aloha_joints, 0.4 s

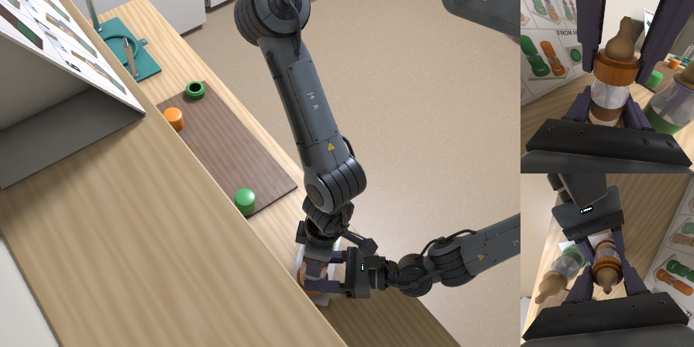R joints 88 18 -127 84 -53 2 -129, 494 -139 134, 0 -1 -100, 96 27 0, 50. L joints 34 8 -86 50 5 24 -140, 495 -142 70, 36 -90 -24, -93 -37 -1, 54. Torso joints 679. Base. Camera 977 -1 1197, -47 -27 -84, -50 86 1
[0.602, 0.140, -1.493, 0.875, 0.095, 0.417, -2.448, 0.57, 1.538, 0.316, -2.217, 1.458, -0.921, 0.036, -2.246, 0.53, 0.679, 0.000, 0.000, 0.000]

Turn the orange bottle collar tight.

[0.601, 0.140, -1.493, 0.874, 0.096, 0.416, -2.448, 0.47, 1.423, 0.378, -2.018, 1.425, -1.060, -0.067, -1.458, 0.42, 0.679, 0.000, 0.000, 0.000]
